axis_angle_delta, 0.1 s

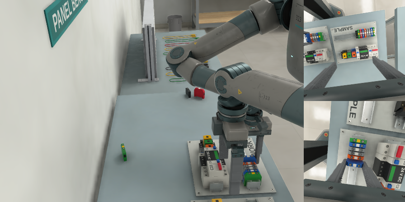R 305 22 55, 0 0 -100, 99 -17 0, 55. L 483 275 247, 0 0 -100, 17 98 0, 128. Base. Camera 766 928 834, -13 -87 -47, -98 18 -6

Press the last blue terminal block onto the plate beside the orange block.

right position: 0.1 -0.2 -0.1; rotation: -0.07 0.12 -0.99 0.4; gripper: 4.5
left position: 0.0 0.0 0.0
base: 0.0 0.0 0.0
